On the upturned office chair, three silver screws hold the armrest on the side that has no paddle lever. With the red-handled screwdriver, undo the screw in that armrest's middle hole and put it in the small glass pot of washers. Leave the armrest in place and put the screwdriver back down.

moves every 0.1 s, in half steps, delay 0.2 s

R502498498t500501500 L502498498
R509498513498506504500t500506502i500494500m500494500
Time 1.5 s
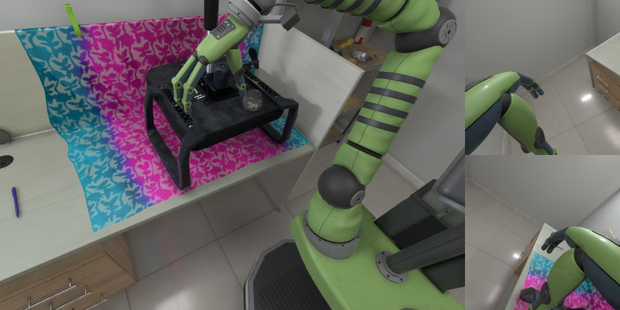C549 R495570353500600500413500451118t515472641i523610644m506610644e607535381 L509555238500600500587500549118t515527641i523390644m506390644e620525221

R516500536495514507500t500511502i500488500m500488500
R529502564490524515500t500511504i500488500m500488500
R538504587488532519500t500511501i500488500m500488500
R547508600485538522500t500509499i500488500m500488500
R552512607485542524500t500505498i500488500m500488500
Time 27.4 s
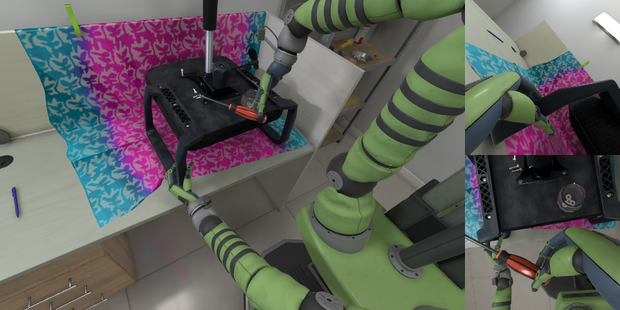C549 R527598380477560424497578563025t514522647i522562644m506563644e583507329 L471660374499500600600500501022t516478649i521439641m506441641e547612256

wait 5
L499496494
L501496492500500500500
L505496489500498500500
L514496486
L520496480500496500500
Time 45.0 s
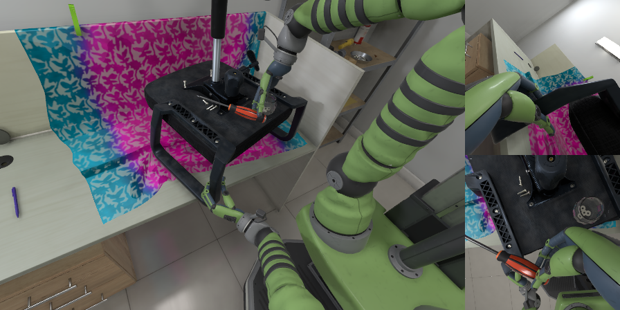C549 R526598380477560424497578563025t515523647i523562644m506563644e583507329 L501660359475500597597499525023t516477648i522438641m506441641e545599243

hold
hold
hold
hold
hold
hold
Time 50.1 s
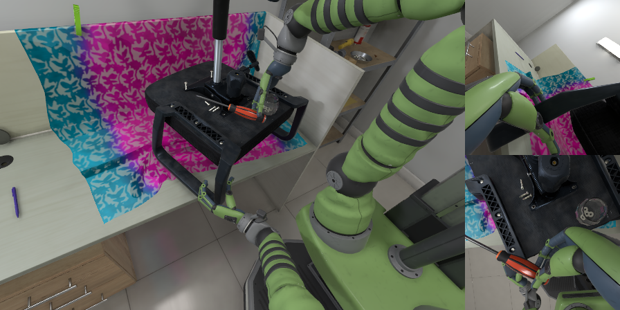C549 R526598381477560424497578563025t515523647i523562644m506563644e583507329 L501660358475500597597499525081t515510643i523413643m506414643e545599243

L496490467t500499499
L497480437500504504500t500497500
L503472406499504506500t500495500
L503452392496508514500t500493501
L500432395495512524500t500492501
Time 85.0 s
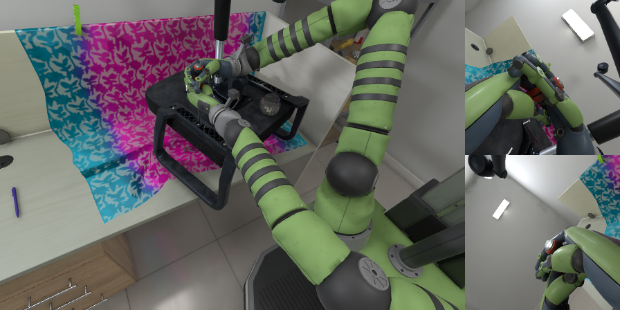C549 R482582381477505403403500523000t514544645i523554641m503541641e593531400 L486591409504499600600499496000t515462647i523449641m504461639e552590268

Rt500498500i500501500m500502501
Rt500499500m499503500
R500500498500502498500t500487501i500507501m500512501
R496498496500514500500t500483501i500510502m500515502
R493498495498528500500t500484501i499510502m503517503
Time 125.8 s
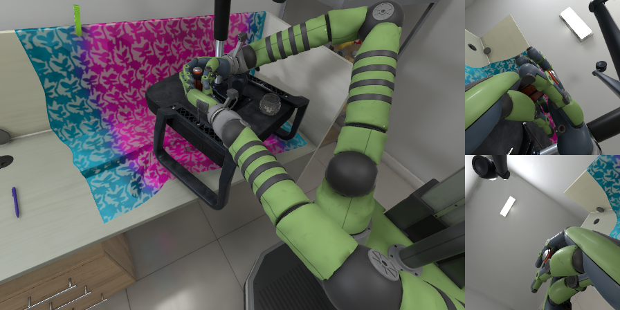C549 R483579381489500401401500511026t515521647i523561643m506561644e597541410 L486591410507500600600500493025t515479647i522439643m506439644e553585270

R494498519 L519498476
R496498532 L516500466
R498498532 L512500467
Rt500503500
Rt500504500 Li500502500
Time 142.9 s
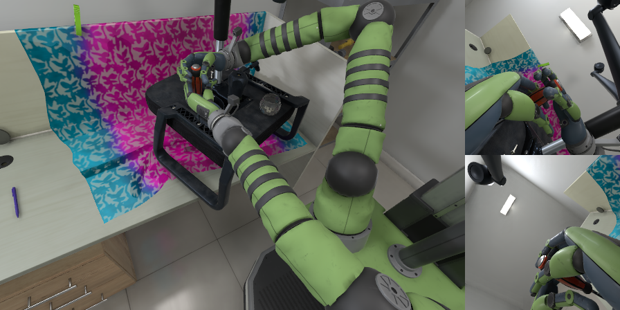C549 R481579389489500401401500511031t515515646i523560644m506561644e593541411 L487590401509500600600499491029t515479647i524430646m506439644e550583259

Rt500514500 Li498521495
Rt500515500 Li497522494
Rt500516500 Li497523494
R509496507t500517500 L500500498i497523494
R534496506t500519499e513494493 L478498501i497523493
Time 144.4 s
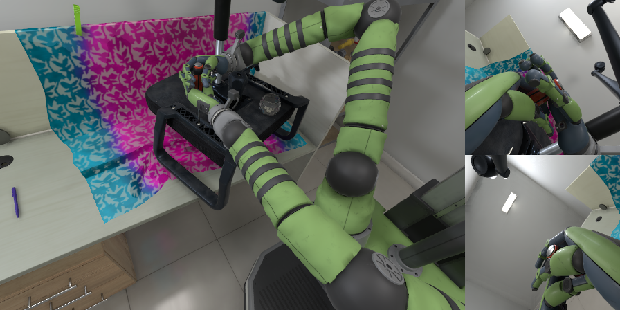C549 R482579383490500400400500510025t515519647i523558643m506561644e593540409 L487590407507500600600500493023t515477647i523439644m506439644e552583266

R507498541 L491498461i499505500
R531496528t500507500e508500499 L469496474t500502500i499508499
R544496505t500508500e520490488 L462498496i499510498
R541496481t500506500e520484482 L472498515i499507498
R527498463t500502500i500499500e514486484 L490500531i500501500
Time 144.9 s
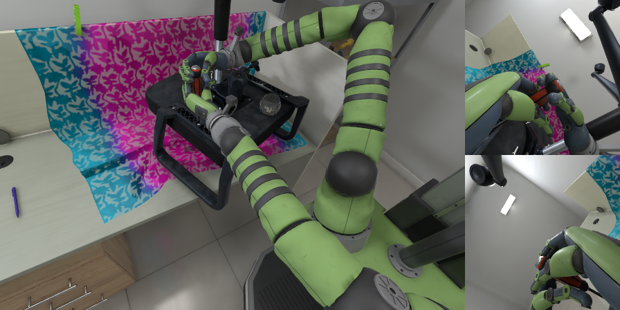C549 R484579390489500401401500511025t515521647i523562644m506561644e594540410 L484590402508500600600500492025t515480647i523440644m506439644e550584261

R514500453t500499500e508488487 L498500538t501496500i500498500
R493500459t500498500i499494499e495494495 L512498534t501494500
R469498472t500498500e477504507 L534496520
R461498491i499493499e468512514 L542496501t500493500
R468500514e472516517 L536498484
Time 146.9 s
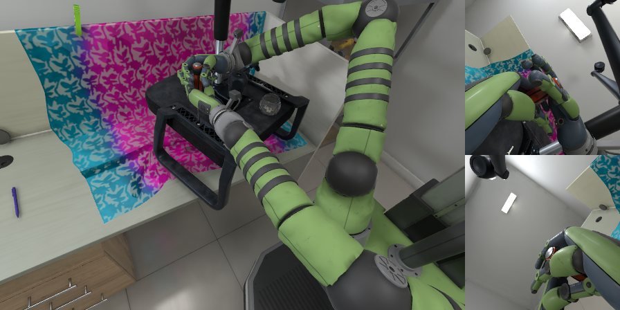C549 R481579385490500401401500510028t515517646i523558643m506561644e592539409 L487590406508500600600500492026t515477647i524433645m506439644e552582264

R496498532t500507500 L503500470i499509498
Rt500508500 Li499512497
Rt500509500 Li499514497
Rt500510500 Li499515497
Rt500511500 Li498516497
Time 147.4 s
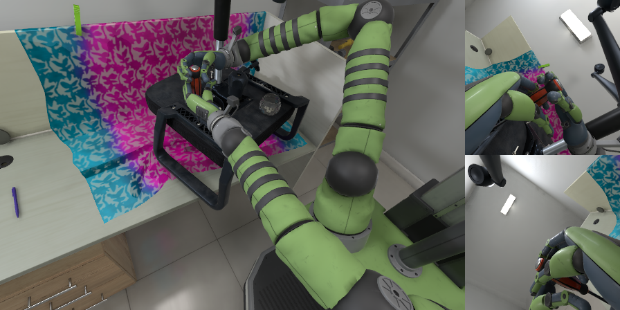C549 R481579389490500401401500510031t515516646i523561643m506561644e592541410 L487590401508500600600500492028t515479647i524432645m506439644e550582259

Rt500512500 Li498517496
Rt500513500 Li497517496
Rt500514500 Li497518495
R506498503t500514500 L506500501i497519495
R518498500t500515500 L494500501i498519495
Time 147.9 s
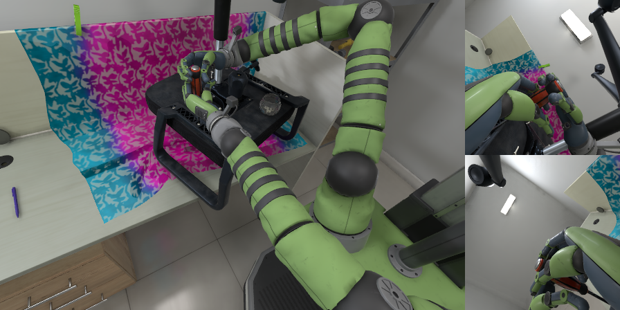C549 R481579389490500401401500510030t515516646i523561643m506561644e592541410 L486590401508500600600499492027t515479647i524434645m506439644e550583259

R530496500t500516500 L483500504i498519495
R538496498 L473500503i498516495
R535496492t501511499i500499500 L477500507i498510497
R526498481t501506499i500497500e512488487 L486500514i499503499
R518500470t501499500i499494500 L493500521i500498500
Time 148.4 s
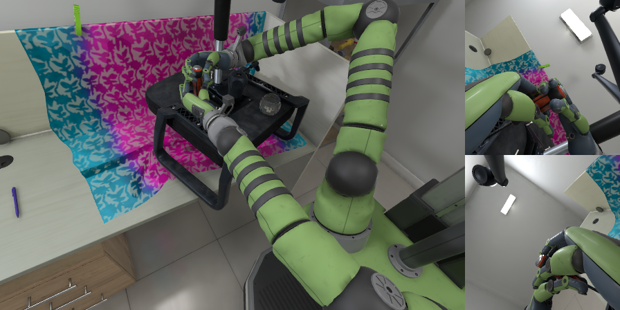C549 R485579389489500401401500511019t514529647i523565644m506561644e594540409 L484590402509500600600500491021t515481647i522451640m506439644e550584261

R510500463t500491501i499491499 L497500528t500494500i501495501
R507500461t500489501i498490498 L500500530t500496500i501497502m500502499
R503502460i498489497 L500500532t500490501i501500502m500503499
R494502465 L505498527t500484501i500505499m500505498
R485500472i498490498 L516496520t500483501i499505498
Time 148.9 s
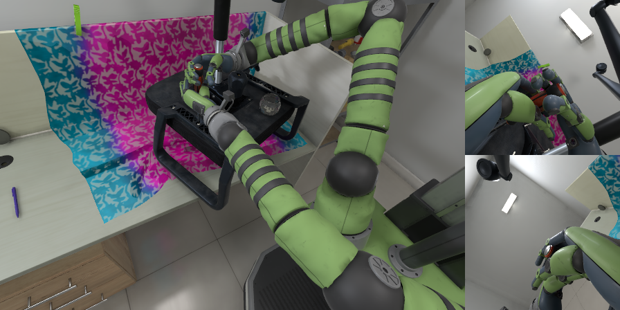C549 R486578385490500401401500510026t515522647i524564644m506561644e596537407 L483591407506500600600500494024t515484647i522449642m506441643e553585267

R474500481 L525496511t500498499i501489502m500497501
R467500492i498492499 L534496502t499504498i501486503
R471498503i499497500 L535498492t499506498i501487502
R482496516i501504501 L529498479i500493501
R491498527i501506501 L523498473t500502500
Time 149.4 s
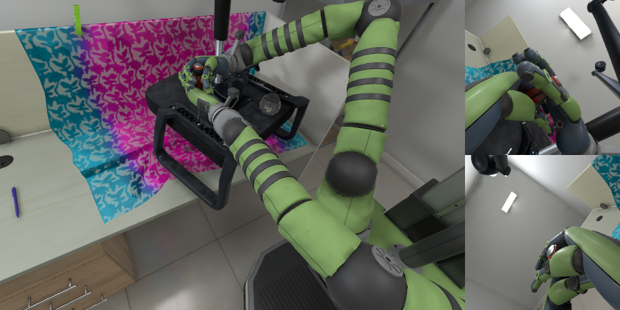C549 R482579381491500400400500509023t515520647i522554642m506561644e593538407 L486590409506500600600500494024t515478647i523439644m506440643e554584269

R496498534i501506501 L518498468t500502500i500505500
R496498536t499505500 L510500467i500507500
R496498538t499508499 L504500466i500510499
R504498533t499510499e488514513 L495500471i499513498
R520498522t500511500e500504504 L482498482i498516498
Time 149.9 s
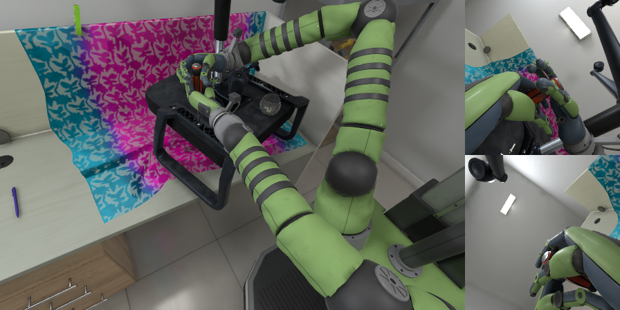C549 R481579386489500401401500511032t515515647i523561644m506561644e592539409 L488590404509500600600499491029t515479647i524429645m506440644e551583263

R533496512 L473498491i498518497
R540496505t500508499 L466498496i498517496
R537496492 L473498505i499511497
R529496479 L484498514i499503499
R520498468t500494500i500495499 L493498521i500494501
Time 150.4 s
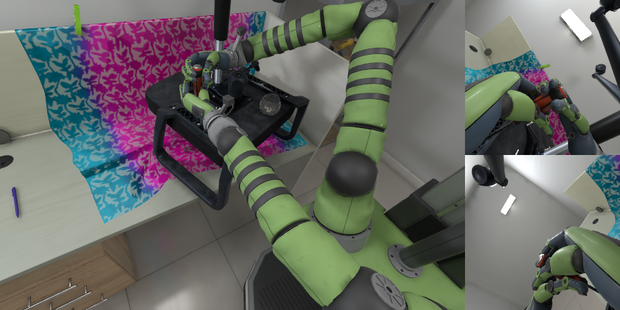C549 R485579389489500401401500511021t515528646i523566645m506561644e594539408 L483590402509500600600500491024t515482647i522447642m506439644e551585262

R512500463t500492500i499492498 L499498528t501494500i501492502
R506502462i499491498 L500498530t501493500i501493502
R501502458i498490498 L502498534t500491500
R494502465 L505498527t500491500
R485500470i498489499 L516496520t500490500
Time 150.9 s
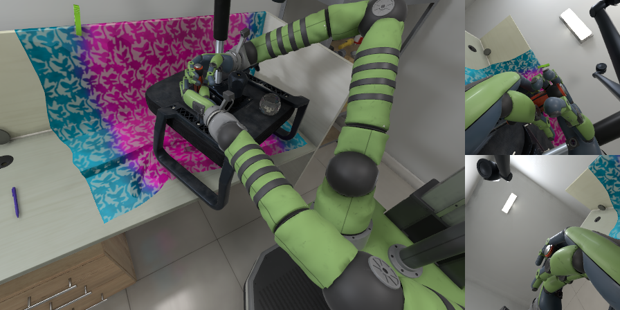C549 R487578385490500401401500510026t515523647i524565644m506561644e595537407 L483590407507500600600500493029t515484647i523440644m506439644e552585266

R476500481 L525496511t500490500
R467500492i498492499 L534496502
R469498504 L535496492
R482496516i500503500e479510510 L529498479t500501500
R491498527i501506501e483510510 L525500473t500505500
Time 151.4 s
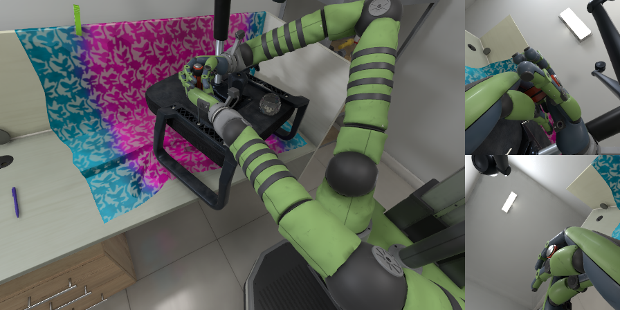C549 R483579381491500400400500509022t515521647i522555643m506561644e593537407 L486590409506500600600500494020t515474647i523438644m506439644e554584269

R496498532 L520500470i500506499
R496498536t499505500i501503501 L512500469t500504500i499508498
R495498540t499507500 L508500467i499511498
R504498535t499508500 L497498471i499513498
R518496522t499509500 L484498482i499515498
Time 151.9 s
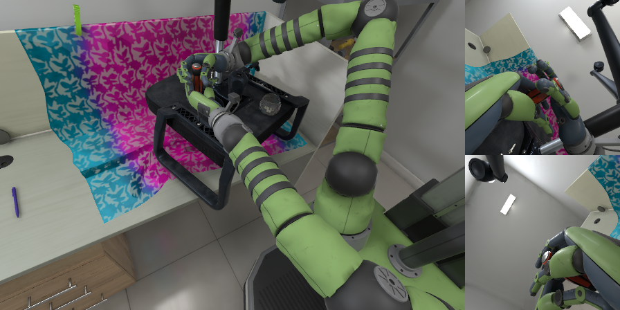C549 R481579386489500401401500511031t515515646i523560644m506561644e592538408 L488590404509500600600499491028t515478647i524432644m506439644e551583263

R531496510t500510500 L475498491i498517497
R540496503t500510500 L466498498i498514496
R537496492t501508500 L473498505
R529498479t501504500i500499499 L484498514i499500499
R520498468t500497500i499495498 L491498521t500496500i500493502
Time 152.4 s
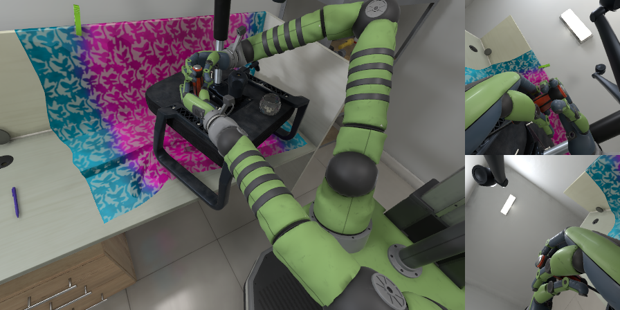C549 R485579389489500401401500511023t514525646i524564645m506561644e593539408 L484590402509500600600500491023t515481647i522447642m506439644e550584261

R512500463t500495500i498492498 L497498526t500493500i501492502
R506500462t500495500i498491498 L500498530t500492500i501494502
R501502460i498490498e497490490 L500500532t500491500
R494502465i498490498e491492493 L505498527t501491500
R485502470i498489499 L516498520t501491500
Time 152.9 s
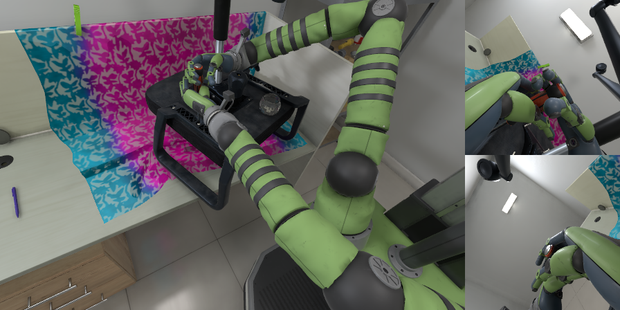C549 R487578385490500401401500510027t515522647i524565644m506561644e595537406 L483590407506500600600500494029t515483646i523439644m506439644e553585267

R476500481 L525496511t500490500
R468500494i499492499 L536496502
R471498505 L535496492
R482498518i501503500 L529498479t500501500
R489498525i501506501 L523498473t500505500
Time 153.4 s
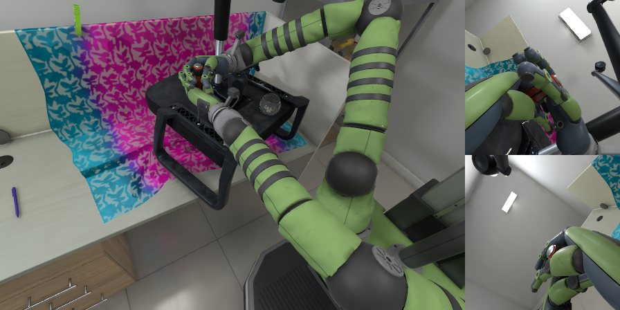C549 R482579382490500400400500510024t515519647i522554643m506561644e592537407 L487590409506500600600500494020t515473647i523436644m506439644e553583268

R494498532 L520498470i500506499e495474471
R496498536t500506500i500503501 L512500469t500504500i500508499
R495498540t500508500 L506500466i499510499
R496498536t499510500i500501500 L505500470i499512498
Rt499511500 Li498515497
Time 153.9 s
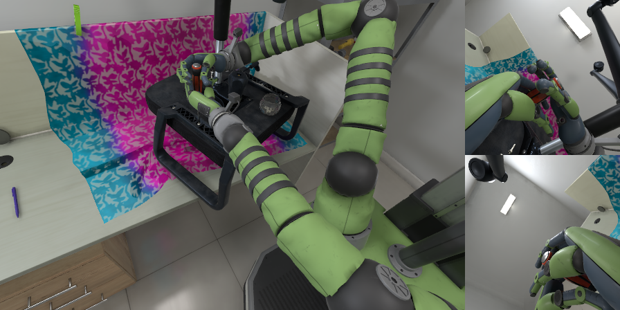C549 R481579386489500401401500511031t515515646i523560644m506561644e591538408 L488590404509500600600499491028t515478647i524432645m506439644e552582263

Rt500512500 Li498518496
Rt500513500 Li497519496
Rt500515500 Li497520495
Rt500516500 Li497521495
Rt500517500 Li497522494
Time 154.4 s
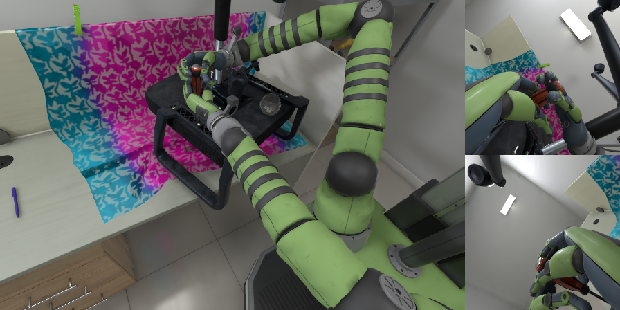C549 R481579389489500401401500511031t515515646i523561644m506561644e591540409 L487590401509500600600499491028t515479647i524431645m506439644e551582259

R505496505t500518500 L506500499i497523494
R518496504t500519499 L494500499i497524493
R530496503t500519499 L482498502i497523493
R538494502t501517499e515492490 L474498501i497520493
R535496494e514488487 L477500507i498514495
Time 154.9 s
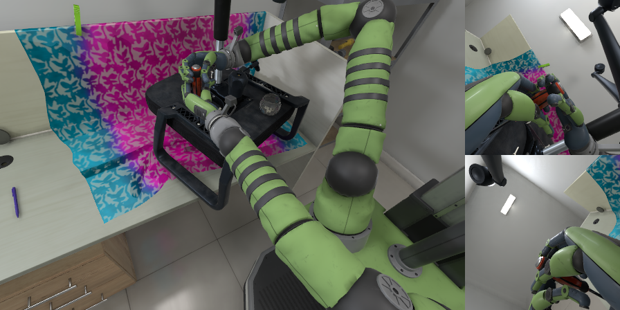C549 R483579389489500401401500511022t514524646i523561644m506561644e592539409 L485590401509500600600500491022t515479647i523444642m506439644e551583260

R526496481t501506500 L486500514i499507498
R518498470t501500500i499493499 L493500521t500496500i499501500
R512500463t500494500i499491498 L499500528t500493500i500497501
R506502462t500489500i499490498 L500500530t500492500i500494502
R503502458t500489501i498490498 L502500532t500491500i501491503
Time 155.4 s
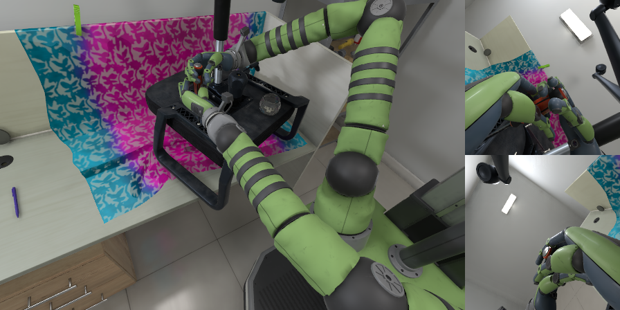C549 R487578387490500401401500510016t515533646i524567645m506561644e594537406 L483590404508500600600500492023t515485646i521453640m506439644e552584264

R494500465i498489498 L507498527t500491500i502490503
R485500472i498489498 L516498520t500490500i502492502
R476500483i498489499 L525496511t500490500
R466500494i498492499 L534496502t500492500
R471498505 L535498492
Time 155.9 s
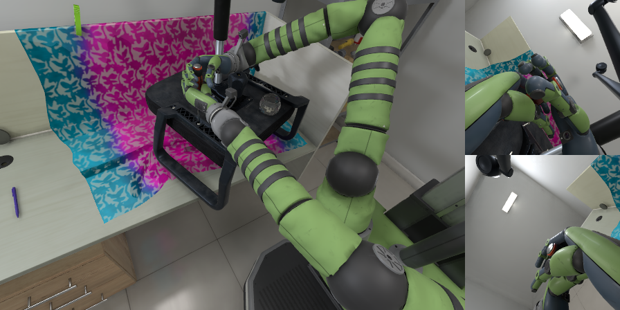C549 R485578382491500400400500509024t515521647i523559643m506561644e594536405 L484590409505500600600500495023t515478647i523440643m506439644e554583270

R482498516i500503501 L527498479t500501500
R491498525i501507501 L523498473t500505500
R494498532 L520498470t500506500
R496498536t499507500 L512500467i499506499
R495498540t499509499e484520518 L506500466i498509499
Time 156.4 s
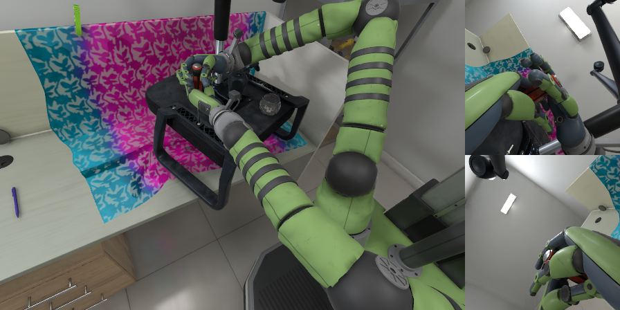C549 R481579384489500401401500511030t515515647i522559644m506561644e592537407 L488590406508500600600500492024t515476647i524434644m506439644e553582265

R504498535t499512499e488514513 L496500469i498512499
R520496522t499512500 L484500482i498515498
R533496510t499511499 L475500491i498518497
R540494503 L468500498i498517496
R535496492 L473500505
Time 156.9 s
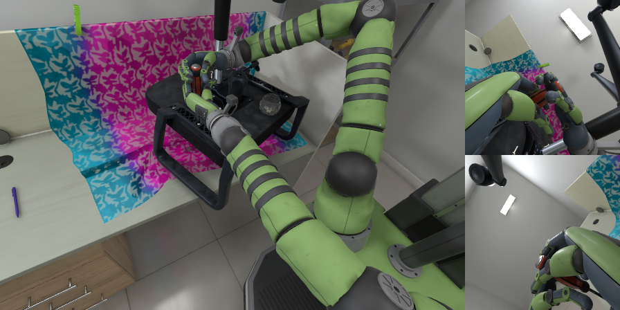C549 R483579389489500401401500511024t514522646i523561644m506561644e592538408 L485590401509500600600500491025t515479647i523438645m506439644e551583260

R526496481t501501500i500499500 L484498514i500504498
R518498470t501495500i500495499 L491498521i501496500
R512500463t500492501 L499498528t500494500i501492502
R506502462t500493500i499491498 L500498532t500493500i501492502
R503502458 L502500532t500491500
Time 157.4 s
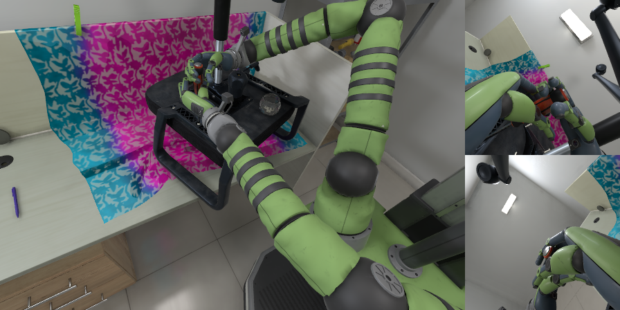C549 R487578387490500401401500510024t515525647i524566644m506561644e594536406 L483590405508500600600500492028t515484646i523444643m506439644e552584265

R494500465i498491499 L507498527t500491500
R485500472i498490499 L518498520t500490500
R474500481i498489499 L525496513t500490500
R467500492i498491498e473506509 L536496504t500492500
R471498505i499496499 L535498492
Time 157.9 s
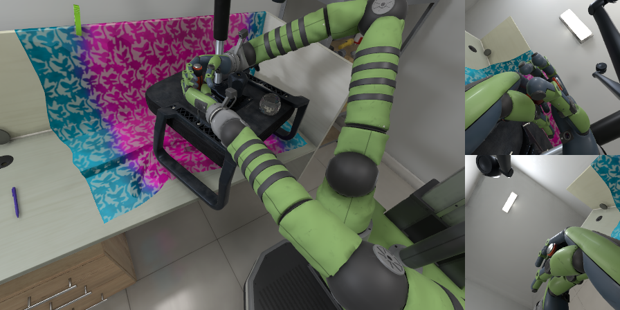C549 R485578382491500400400500509025t515521647i523560644m506561644e594536405 L484590409505500600600500495024t515479647i523439644m506439644e554583270

R482498516i500503500 L527498479t500501500
R491498527t500502500i501506501 L523498473t500505500
R494498534t500504500i501506501 L520498470i499506499
R496498536t500506500 L512498469t500504500i499508499
R496498538t499508500 L506500466i499510499
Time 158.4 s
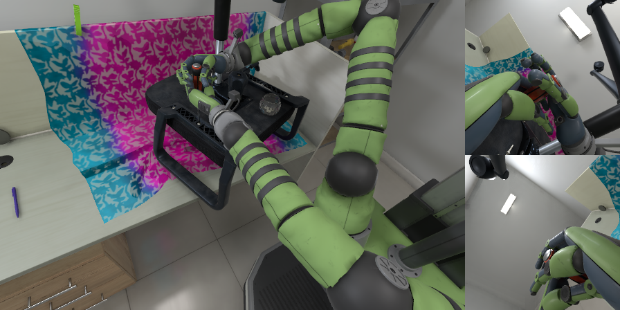C549 R481579384489500401401500511030t515515646i523560643m506561644e591537407 L488590406509500600600499491026t515477647i524432644m506439644e552582264

R504498533t499510500 L495500471i499513499
R520496522t499511500 L484500482i499515498
R533494510t500511500 L475498491i498518496
R540494503t500510500 L468498496i498515496
R537496492e514490487 L473498505i498509497
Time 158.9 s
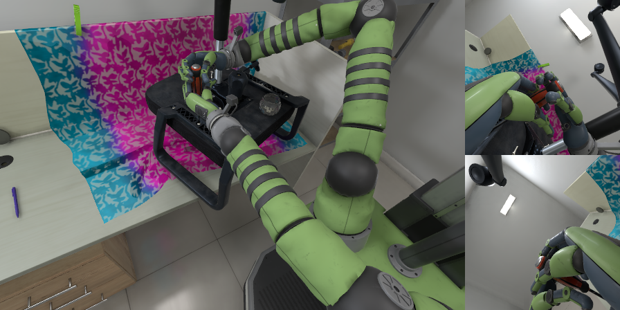C549 R482579389489500401401500511027t514519647i523561644m506561644e591538408 L486590402509500600600500491026t515479647i524436645m506439644e551582260

R528498481 L484498514i499503499
R518500470t500496500i499495499 L491498521t500496500i501494501
R510500463t500494500i499492499 L497498526t500493500i501491502
R505500460i498490498 L500500530t500492500
R501502460i498490498 L502500532t500491500
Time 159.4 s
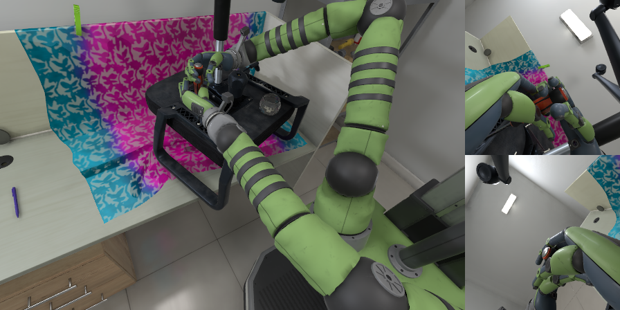C549 R487578387490500401401500510025t514525647i524567645m506561644e594536406 L483590404508500600600500492028t515485646i522445642m506439644e552584264

R494500465i498490498 L507498529t500490500
R485500472i498489498 L518498522t500490500
R476500483i498489498 L525496513t500490500
R469500492 L534496502
R471498505 L535496490
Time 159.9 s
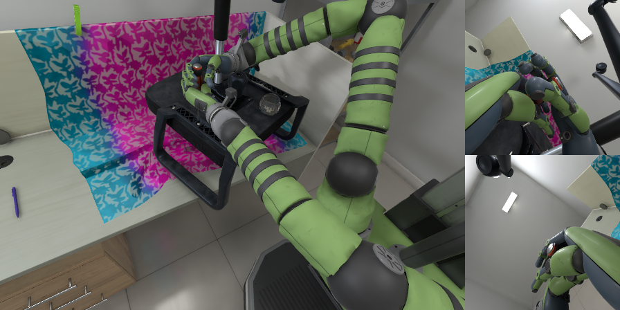C549 R485578382491500400400500509024t514521647i523559643m506561644e593535404 L484590409506500600600500494023t515478647i523440643m506439644e554584270

R482496516i501503501 L527498477t500501500
R491496527i501506502 L523498473t500505500
R494498532 L520498470i500505500
R496498536t501506500e484518518 L512498469t500504500i500507499
R496498538t501508500i500501500e484518520 L506500466i500510499
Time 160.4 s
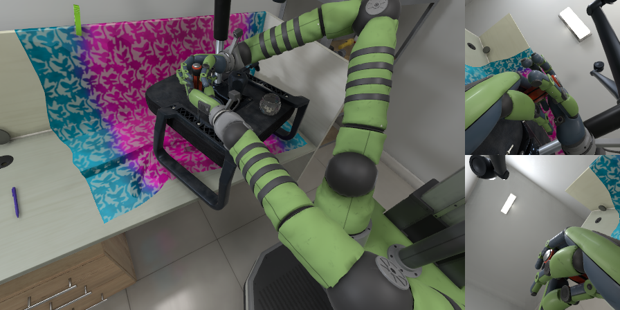C549 R481578384489500401401500511030t514515646i523559644m506561644e591537406 L488590406509500600600499491026t515477647i523432645m506439644e552582264

R494498534t500510500e484518520 L505500470i499512498
R495498524t500511500e486516518 Li499515498
Rt500512500 Li498517497
Rt500513500 Li497519496
Rt500514500 Li497521495
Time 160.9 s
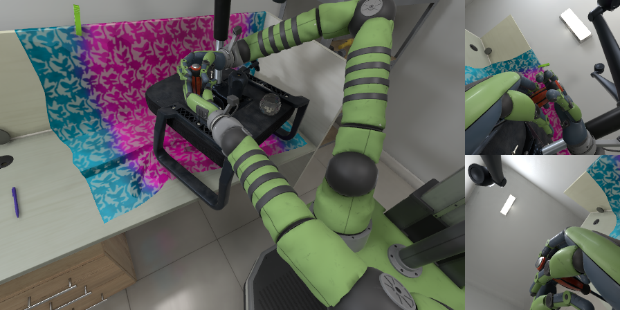C549 R481579389489500401401500511031t515515646i523560644m506561644e590538408 L487590401509500600600499491029t515479647i525429646m506439644e551581260

Rt500515500 Li497522494
Rt500517500 Li497524493
R507496507t500518500 L506498499i497524493
R519496506t500519499 L494498499i496524493
R532496504t500519499 L482498500i496524493
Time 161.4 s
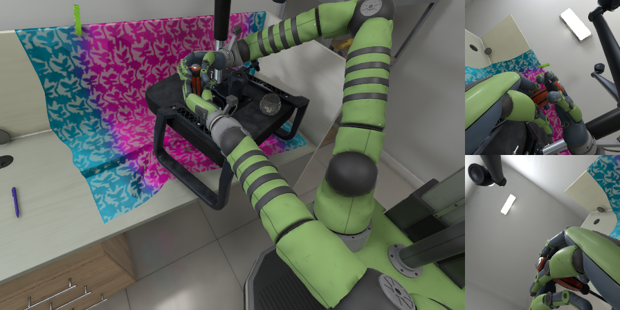C549 R481579389489500401401500511031t515515646i523560644m506561644e590538408 L486590401509500600600499491028t515479647i524433645m506439644e551582259

R538494502t500517499 L474498501
R535494494 L477500507
R526496483t501506499 L486500514i499506497
R518498470t501501500 L493500521t500496500i500501499
R510500463t500496501i499491498 L499500528t500493500i501497501
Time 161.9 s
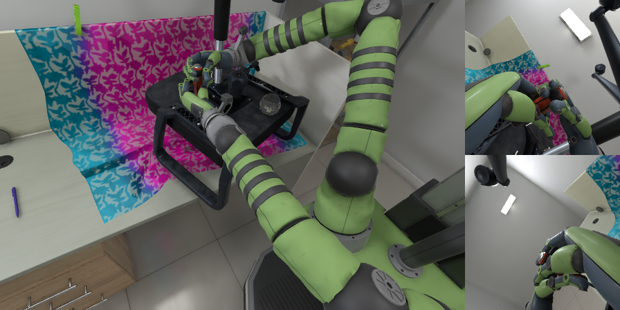C549 R486578389489500401401500511016t515533646i524567645m506562644e593536406 L483590402509500600600500491022t515484646i521454639m506439644e551584262

R506502462t500489501i499490498 L500500532t500492500i501494502
R501502460t500489501i499490498e497490488 L502500532t500491500i501490504
R494500465t500491500i498489498e491492491 L507498527t500490500i501489504
R485500470i498489498e484496496 L518498520t500490500
R476500483i498489498 L525496511t500490500i501496501
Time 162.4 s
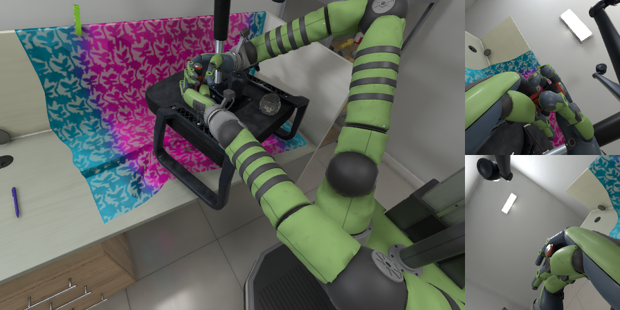C549 R486578383490500401401500510025t515523647i524565644m506561644e593535404 L484590408506500600600500494026t515483647i522443643m506439644e554584269

R468500494i498492498 L536496502t499492500
R471498505 L535496492
R482496516i500503501 L527498479t500501500
R491498527t500503500i501506502 L523498475t500505500
R494498532t500505500i501506502 L520498470t500506500i499506499
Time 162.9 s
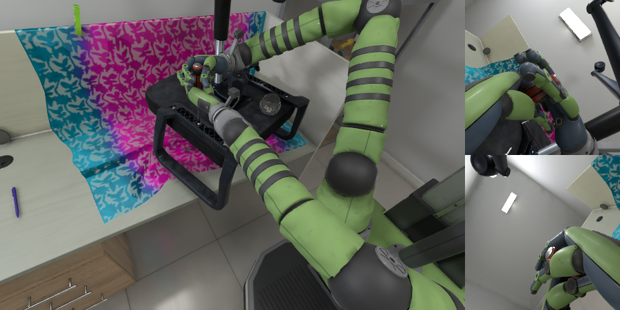C549 R482578382490500401401500510026t515517647i522554642m506561644e590535405 L487590408507500600600500493020t514473647i524435644m506439644e554582268

R496498536t500507500 L514498469i499507499
R496498538t499509500 L508500467i499510498
R504498535t499510500i500501500 L497500471i499512498
R520496522t499511500 L484500482i498515497
R533496510t500512500 L473498491i498517497
